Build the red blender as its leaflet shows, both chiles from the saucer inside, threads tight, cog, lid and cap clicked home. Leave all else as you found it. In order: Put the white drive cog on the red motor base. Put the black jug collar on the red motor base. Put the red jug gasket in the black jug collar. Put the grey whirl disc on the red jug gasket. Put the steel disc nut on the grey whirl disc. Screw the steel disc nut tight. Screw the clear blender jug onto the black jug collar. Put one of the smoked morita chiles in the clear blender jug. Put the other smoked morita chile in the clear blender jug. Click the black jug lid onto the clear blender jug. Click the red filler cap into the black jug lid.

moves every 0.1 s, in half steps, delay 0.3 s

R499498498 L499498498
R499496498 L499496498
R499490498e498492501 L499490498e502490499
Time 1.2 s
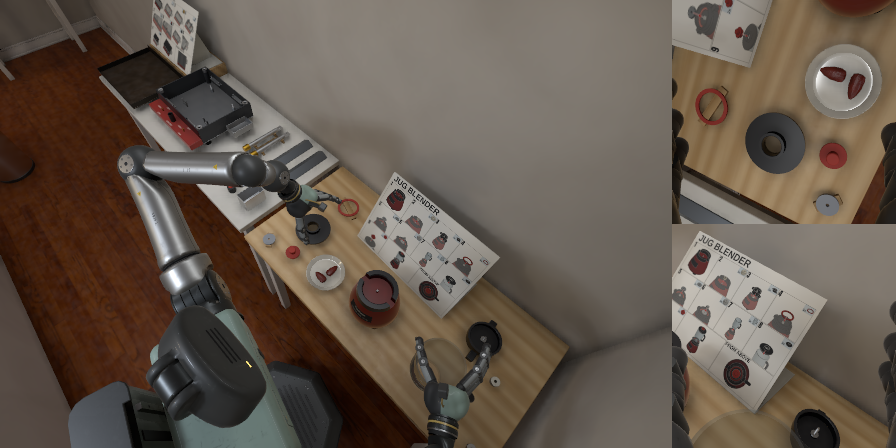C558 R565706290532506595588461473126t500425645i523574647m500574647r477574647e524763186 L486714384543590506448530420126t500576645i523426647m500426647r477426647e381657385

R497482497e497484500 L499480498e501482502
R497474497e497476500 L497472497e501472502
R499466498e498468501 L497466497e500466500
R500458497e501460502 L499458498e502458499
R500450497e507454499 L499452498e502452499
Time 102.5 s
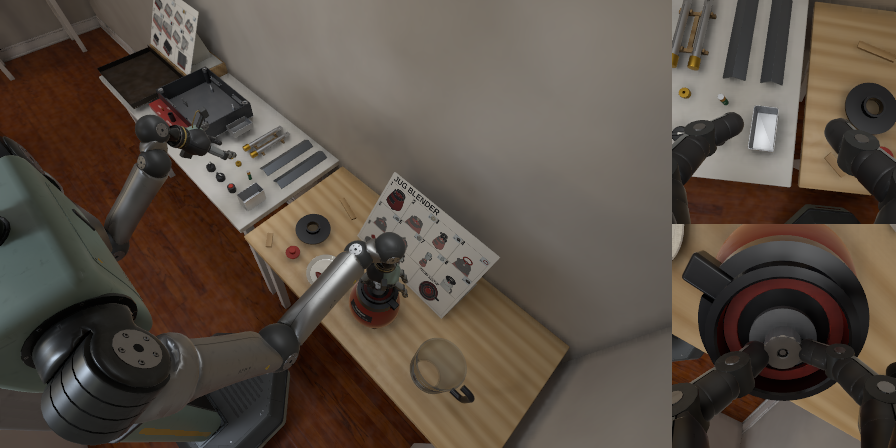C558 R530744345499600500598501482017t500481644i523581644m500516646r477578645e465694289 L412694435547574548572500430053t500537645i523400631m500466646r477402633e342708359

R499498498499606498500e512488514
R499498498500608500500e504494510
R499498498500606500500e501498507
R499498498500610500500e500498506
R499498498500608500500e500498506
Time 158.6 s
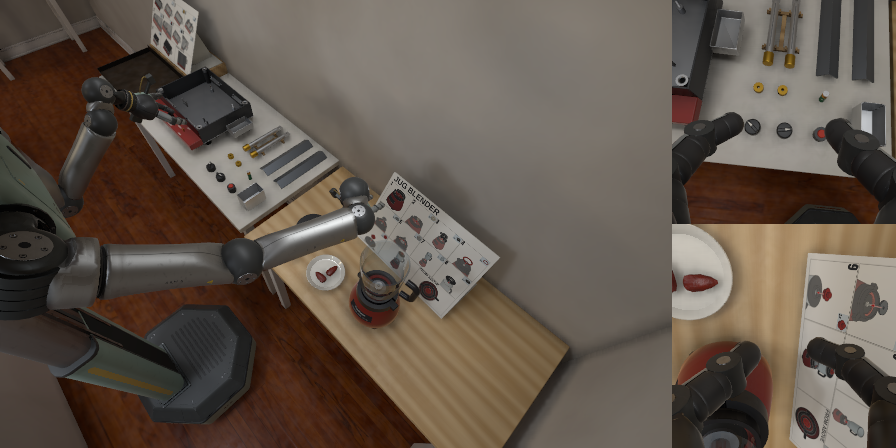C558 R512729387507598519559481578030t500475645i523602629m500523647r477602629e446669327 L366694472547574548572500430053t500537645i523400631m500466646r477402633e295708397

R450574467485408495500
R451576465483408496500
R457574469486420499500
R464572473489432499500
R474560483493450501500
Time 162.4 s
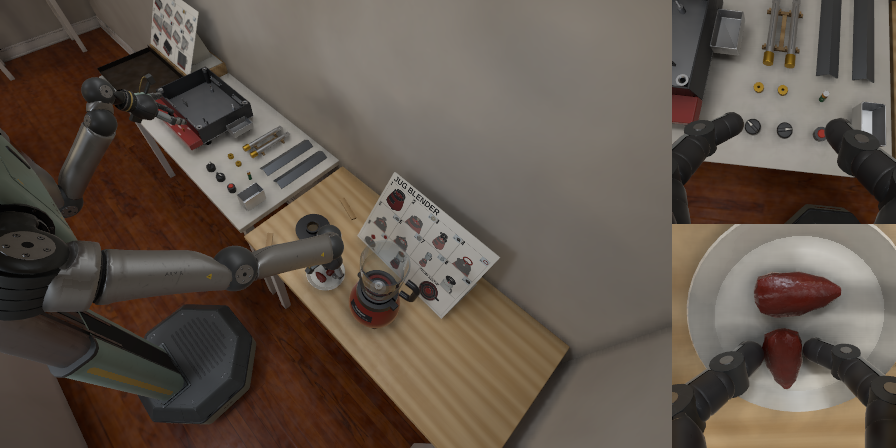C558 R493781374500600500432500573024t500478645i523602629m500520646r477603629e441675326 L366694472547574548572500430053t500537645i523400631m500466646r477402633e295708397

Ri500497503r500496503
R495500497t500502499i500496503m500495499r500495504
R495494497i500495504r500495504
R496490495
R497482497i500497503r500497502
R496474498
R497468500
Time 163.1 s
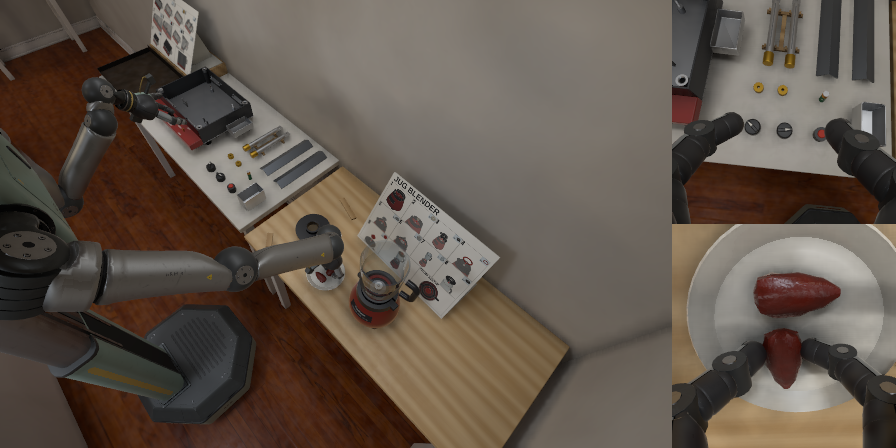C558 R493781374500600499431500573021t500479645i523598632m500518647r477598633e441676326 L366694473547574548572500430053t500537645i523400631m500466646r477402633e295708397

R497478497
Ri500501499
hold
hold
R497468500502502499500i500499501
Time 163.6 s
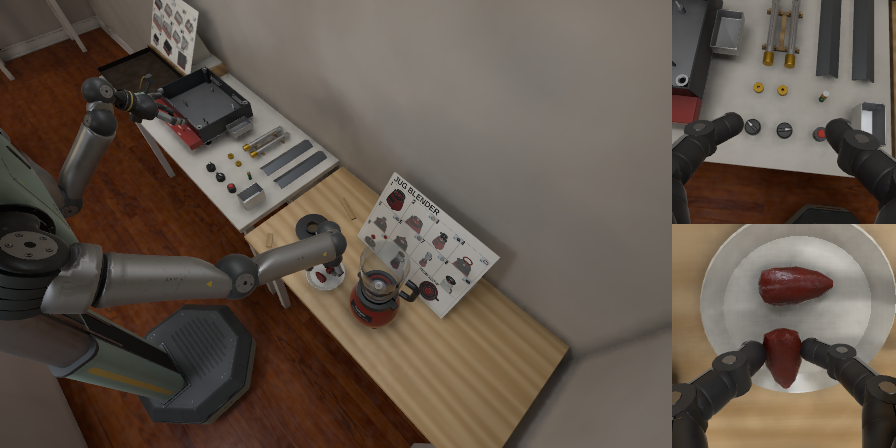C558 R493775374500600500431500573021t500479645i523596635m500518647r477595635e442677322 L366694472547574548572500430053t500537645i523400631m500466646r477402633e295708397

R498438501502506496500
R501418502505518485500
R501408504507532475500i500502499
R510400505512546468500
R520394511518556466500
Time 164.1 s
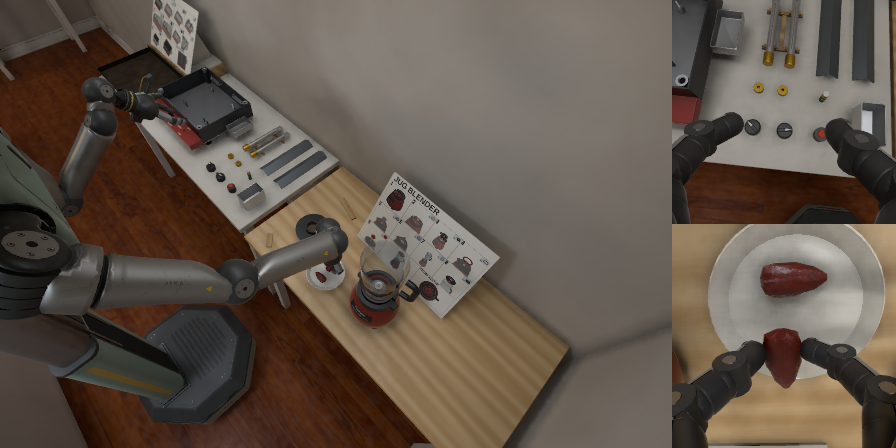C558 R493769374501600500433501574021t500479645i523596635m500518647r477595635e442678318 L366694473547574548572500430053t500537645i523400631m500466646r477402633e295708397

R526398515525562468500
R534396518531566468500
R540400515537570473500
R544402514541574477500
R547402512547576483500
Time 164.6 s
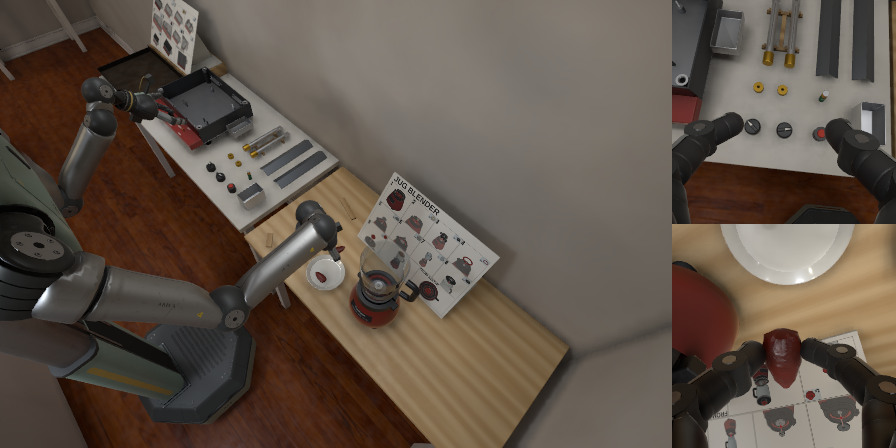C558 R498743376531595507472502596021t500479645i523596635m500518647r477595635e437686306 L366694472547574548572500430053t500537645i523400631m500466646r477402633e295708397

R550404509552578487500
R554406504555578490500
R557408495556578494500
R559410483558578497500
R557420471558578500500
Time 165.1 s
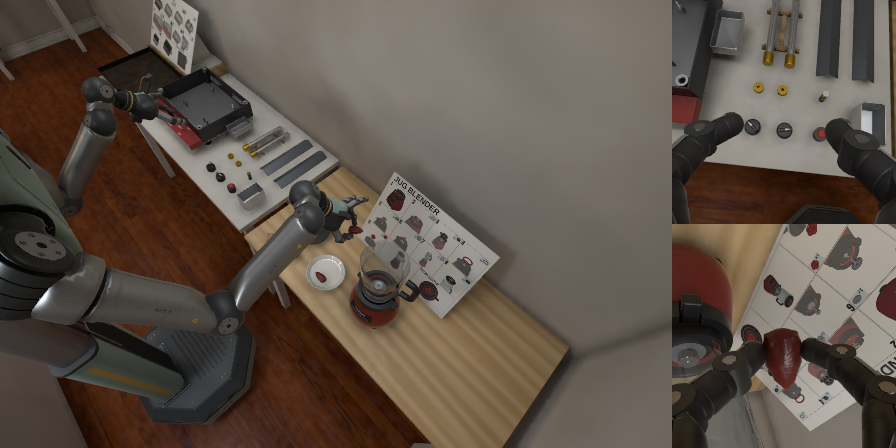C558 R512717380555583512537463586021t500479645i523596635m500518647r477595635e434688305 L366694472547574548572500430053t500537645i523400631m500466646r477402633e295708397

R553432448558576503500
R545446424558576505500
R526476408556574507500
R510500399555572505500
R495520403546564505500
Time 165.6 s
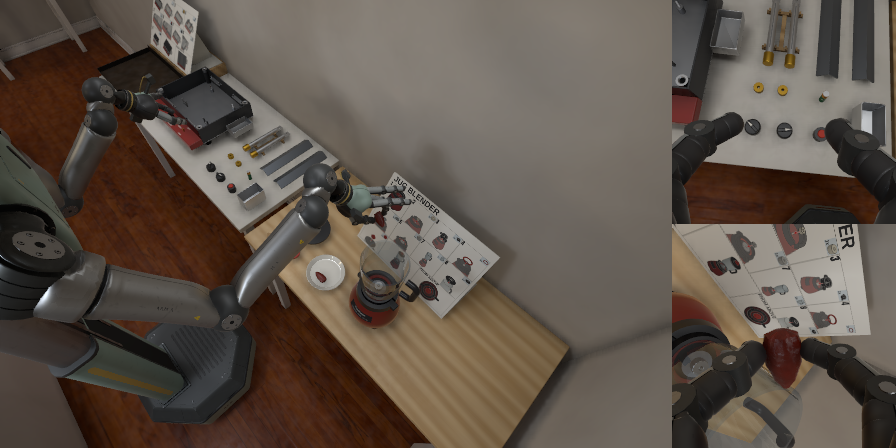C558 R528694373564577510576436511021t500479645i523596635m500518647r477595635e436686307 L366694473547574548572500430053t500537645i523400631m500466646r477402633e295708397

R488528420538552504500
R485532444527538503500
R487534461520528501500
R493522480511516501500
R496508493503506500500
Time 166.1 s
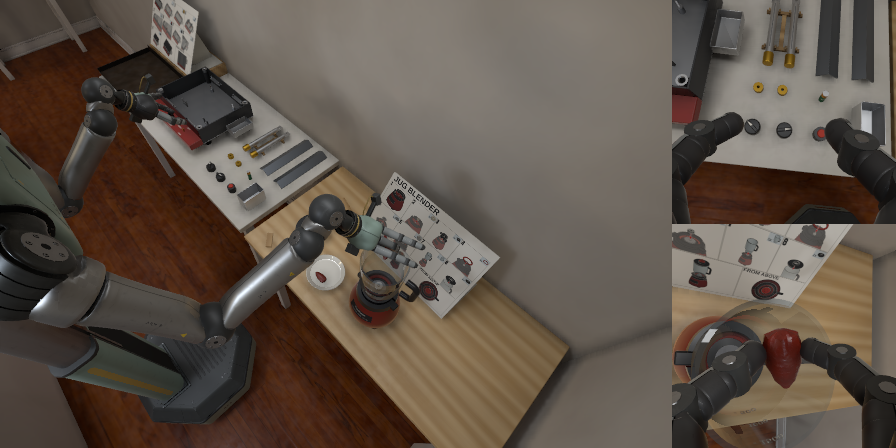C558 R531696349564576507563453438021t500479645i523596635m500518647r477595635e428693300 L366694472547574548572500430053t500537645i523400631m500466646r477402633e295708397

R497498500
hold
Rm500497499
Rt500501500i500501499m500499500
R497496500t500499500i500501500m500501500
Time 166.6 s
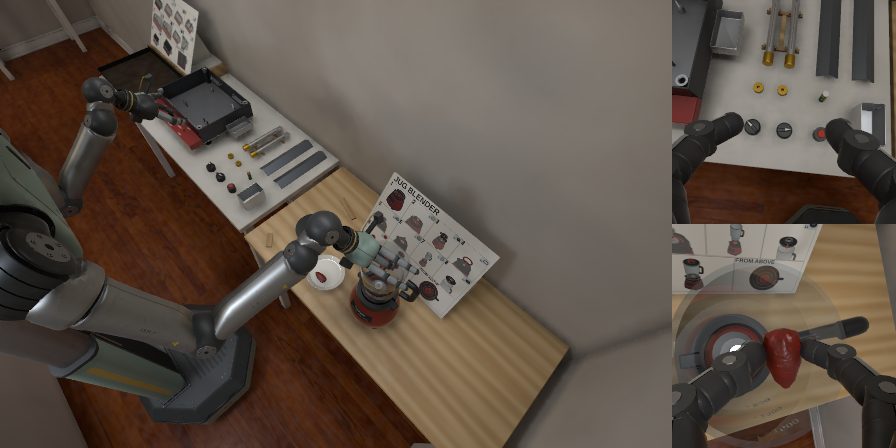C558 R529701343564577505554460426021t500479645i523596635m500518647r477595635e424696296 L366694472547574548572500430053t500537645i523400631m500466646r477402633e295708397

R497494500
Rt500499500i500501500m500501500
R497494500t500499500i500500501m500501500
R496492498t500497500i500501499m500503500r500502499
R492476499t500495500i500504497m500506500r500505497
R483456502503502500500t500496500i500506495r500505496
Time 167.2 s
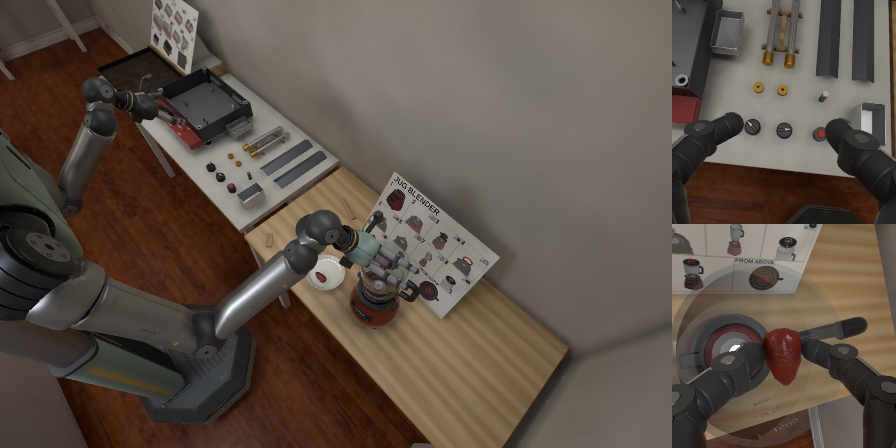C558 R529700344564577505554460426023t500478645i523596635m500519647r477595635e424696296 L366694472547574548572500430053t500537645i523400631m500466646r477402633e295708397

R456454504513516502500i500505496r500504497
R424468510527534506500r500502498e480512499
R405496516536546508500r500504496e469516482
R404520520540552510500i500501499r500503497e468516467
R412542524540552513500r500504497e473512460
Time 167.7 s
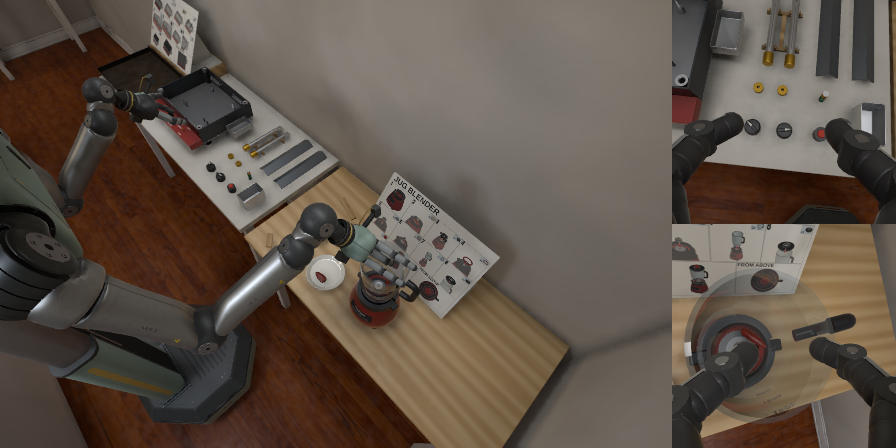C558 R525693344564577505551463422033t500474645i523601631m500525647r477599632e424696298 L366694472547574548572500430053t500537645i523400631m500466646r477402633e295708397

R419558526540554515500e477508462
R430570529537554518500r500502498
R440576528533550519500
R448584529528548520500
R457586530525544523500
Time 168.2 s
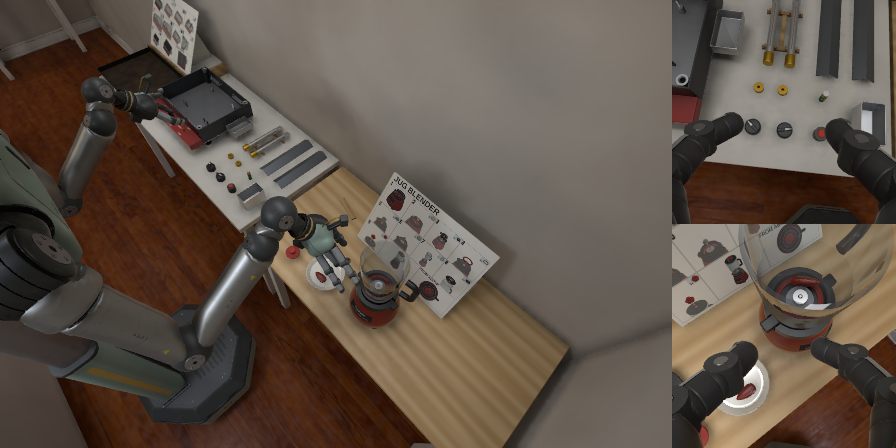C558 R503698349560580505515495401034t500473645i523602630m500525647r477601630e416700289 L366694472547574548572500430053t500537645i523400631m500466646r477402633e295708397

R465588530521542527500
R474590531515538529500
R482594529511534530500
R488596526508532530500
R494594524505528530500
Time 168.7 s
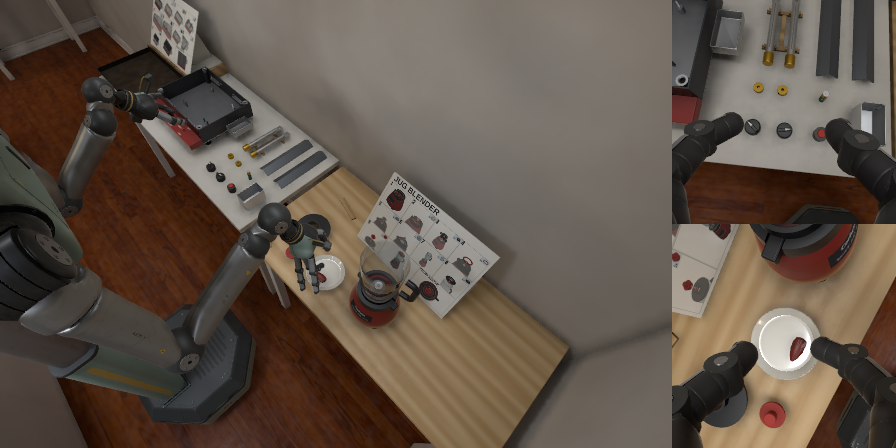C558 R488723358543590504464521409034t500473645i523601630m500525647r477602629e410702290 L366694472547574548572500430053t500537645i523400631m500466646r477402633e295708397

R499592520502522530500
R500586516500518527500
R501576510498514523500
R502562506499510517500
R501548502499506511500
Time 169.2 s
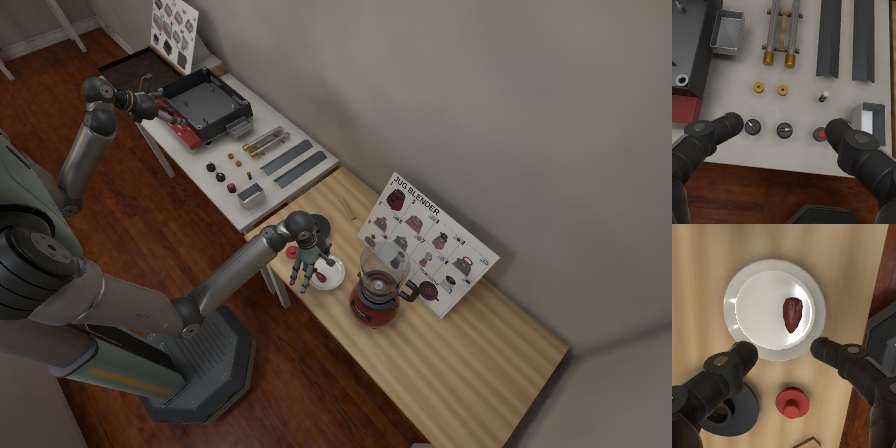C558 R485750365515599502435511425034t500473645i523601630m500525647r477602629e406703310 L366694473547574548572500430053t500537645i523400631m500466646r477402633e295708397

R500528500500504506500
hold
hold
hold
hold
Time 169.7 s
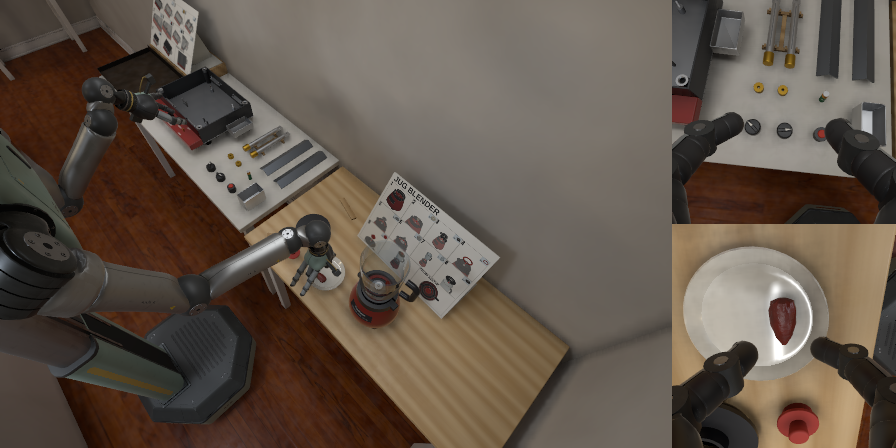C558 R485765368500600500428500431034t500473645i523601630m500525647r477602629e409700321 L366694473547574548572500430053t500537645i523400631m500466646r477402633e295708397

R500500497
R502500496
hold
hold
hold
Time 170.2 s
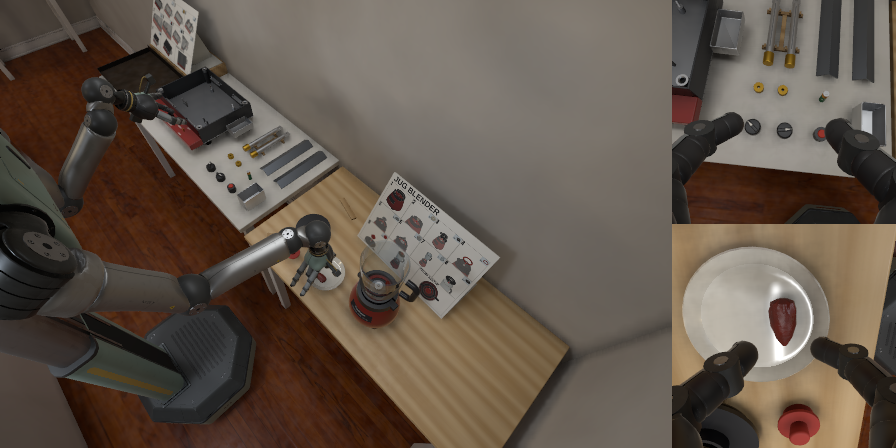C558 R486766367500600500427500431034t500473645i523601630m500525647r477602629e409700321 L366694473547574548572500430053t500537645i523400631m500466646r477402633e295708397

R499522498t500501499i500501499m500498499
R499546498501502502500t500503499i500499500m500496499r500497502
R497554500t500502500i500501499m500498500r500501500
R500550500500502500500t500502500i500501499m500497500r500499501
R499540498i500501499r500498502
R499528498t500500501i500504496m500501500r500501499
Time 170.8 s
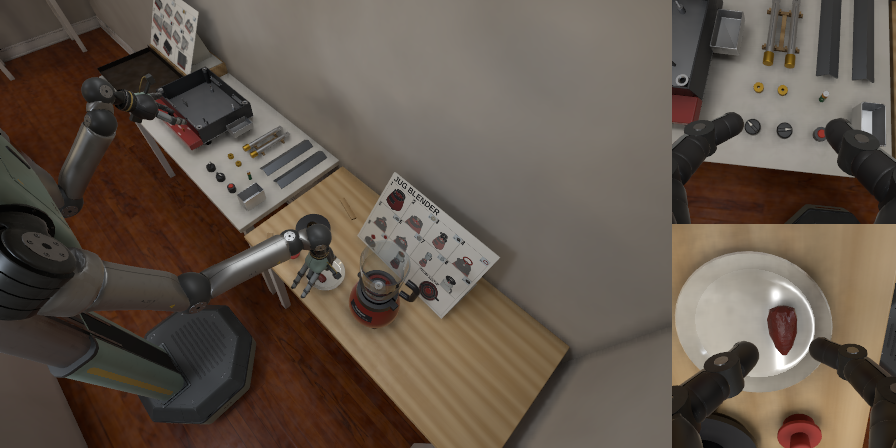C558 R486771367500600500427500432031t500474645i523600631m500524646r477602630e409700322 L366694472547574548572500430053t500537645i523400631m500466646r477402633e295708397

R499512498i500504496
R499502498t500499500i500504496
hold
hold
R499500498
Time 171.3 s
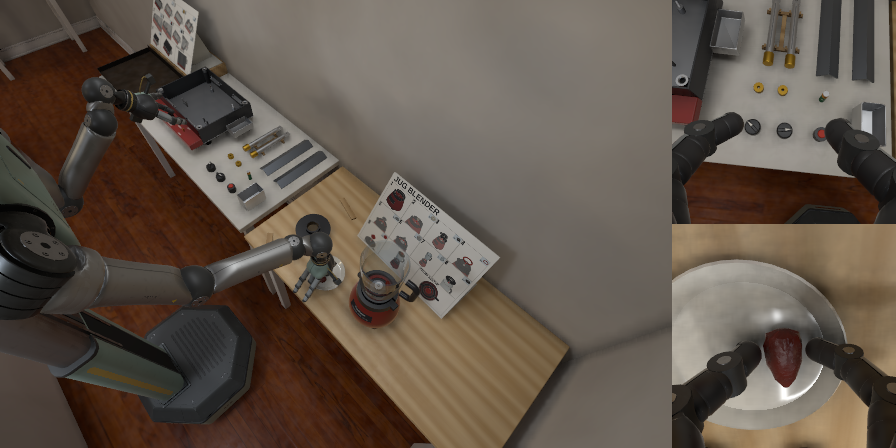C558 R486781367499600500427500432029t500476645i523598633m500523646r477602630e410698325 L366694473547574548572500430053t500537645i523400631m500466646r477402633e295708397

R499502498
R499502498i500504496
R499502498
R499504498
R499498498
Ri500504496m500499500
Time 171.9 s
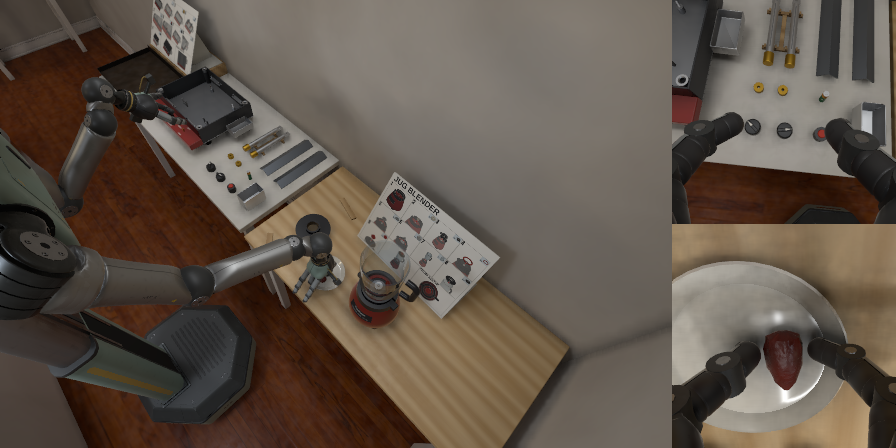C558 R486781367500600500427500432030t500475645i523598633m500523646r477603629e410698325 L366694473547574548572500430053t500537645i523400631m500466646r477402633e295708397

hold
hold
hold
Ri500504496
Rt500501500i500505495m500499500
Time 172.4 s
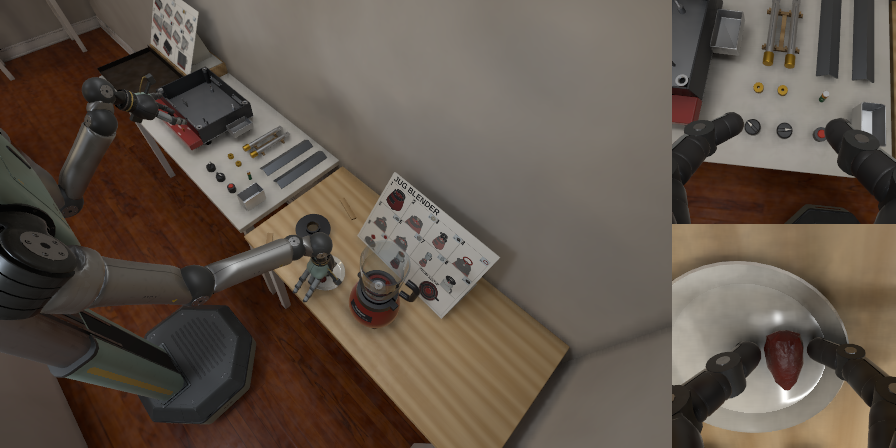C558 R486781367500600500427500432030t500475645i523597634m500523646r477603629e410698325 L366694473547574548572500430053t500537645i523400631m500466646r477402633e295708397

R499502498t500504500m500496500
R499504498m500496500
Rt500504500m500496500
Rt500504500m500496500
Rt500504500m500496500
Rt500501500m500499500
Ri500503497m500497499r500497503
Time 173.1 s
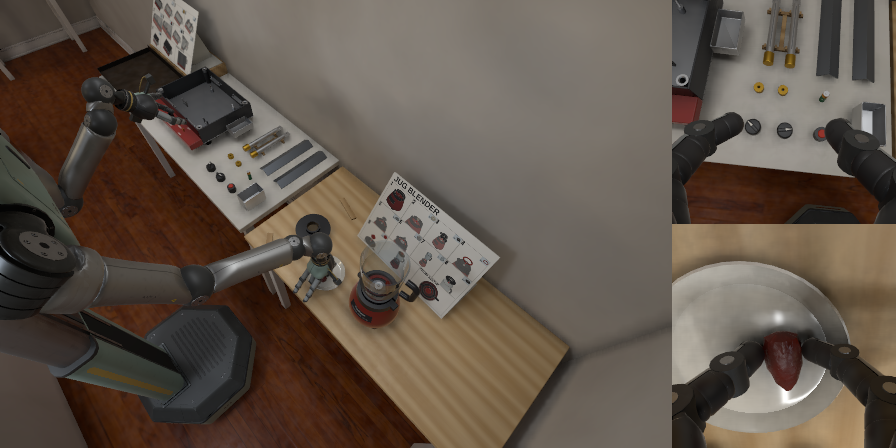C558 R486781368500600500427500432022t500478645i523598633m500519646r477603629e411698326 L366694473547574548572500430053t500537645i523400631m500466646r477402633e295708397

Rt500502499i500502498m500496499
R496500495i500502499r500495504
R496496495m500497499r500495504
R497490497
R499482498i500500499r500498502
R498474501i500498501r500498501
R498470501i500497502
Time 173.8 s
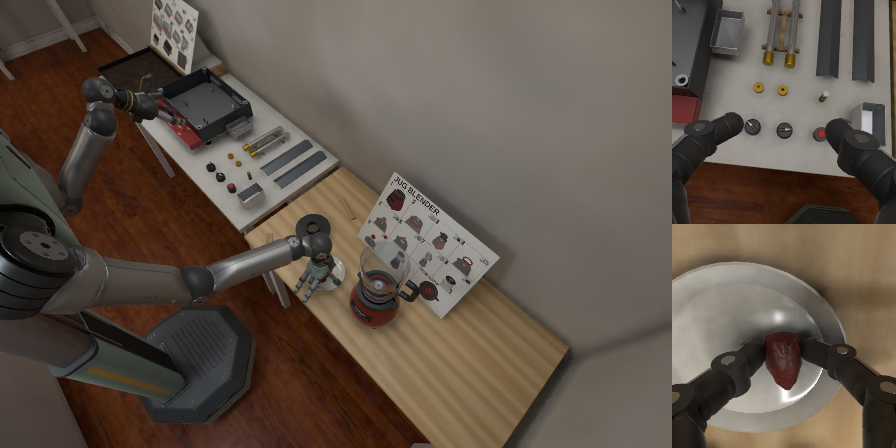C558 R486781367500600500427500432022t500479645i523598633m500518646r477597634e410698325 L366694473547574548572500430053t500537645i523400631m500466646r477402633e295708397

R499480498
hold
R499498498
hold
R499492498
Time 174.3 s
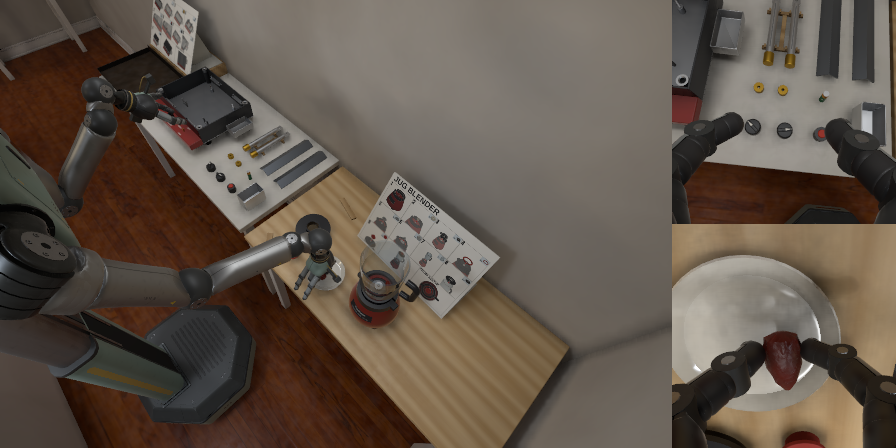C558 R486776367500600500427500432022t500479645i523596634m500518646r477594635e409699324 L366694473547574548572500430053t500537645i523400631m500466646r477402633e295708397

R499468496500498500500
R498442491500494497500
R497426487500482494500
R497420481499470493500
R499422477498466491500
R500424476496464490500
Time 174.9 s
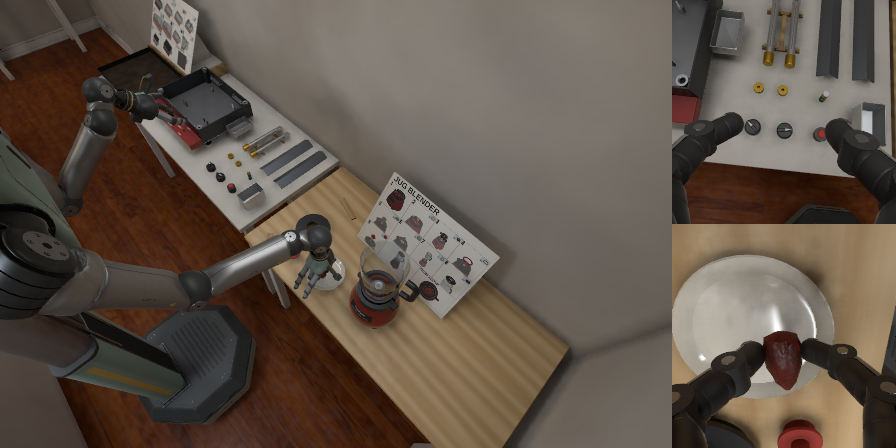C558 R486769367501600500428500431022t500479645i523595635m500518646r477595635e409700321 L366694473547574548572500430053t500537645i523400631m500466646r477402633e295708397

R502426475496464490500
R506426473495466488500
R506426473495466488500
R508424472494466487500
R511422470492468485500e509498471
